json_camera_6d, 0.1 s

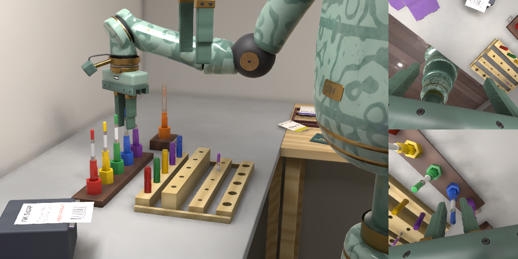R -157 -17 1218, -1 96 28, -71 -20 67, 24. L 0 -116 766, -2 96 27, -21 -27 94, 110. Base. Camera 1238, 2 -96 -28
{"right": {"position": [-0.157, -0.017, 1.218], "rotation": [-0.700, 0.191, -0.688, -0.714, -0.204, 0.670], "gripper": 0.024}, "left": {"position": [0.000, -0.116, 0.766], "rotation": [-0.978, 0.041, -0.203, -0.207, -0.272, 0.940], "gripper": 0.110}, "base": [0.000, 0.000, 0.000]}

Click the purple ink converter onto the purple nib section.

{"right": {"position": [-0.156, -0.023, 1.217], "rotation": [-0.700, 0.191, -0.688, -0.714, -0.204, 0.670], "gripper": 0.024}, "left": {"position": [0.000, -0.116, 0.766], "rotation": [-0.978, 0.041, -0.204, -0.207, -0.272, 0.940], "gripper": 0.110}, "base": [0.000, 0.000, 0.000]}
